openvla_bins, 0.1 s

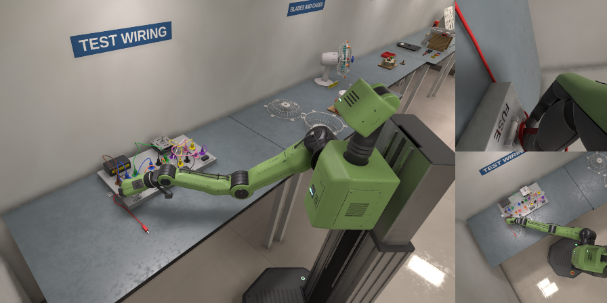R -414 162 1236, -57 19 80, -77 22 -60, 2, tips 13 35 123, 16 59 125, 6 44 68, -10 41 60. Base. Camera 957, 9 -79 -61

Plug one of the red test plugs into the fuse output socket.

129 128 127 128 128 128 44 129 126 128 128 130 128 128 128 128 128 128 128 128 128 128
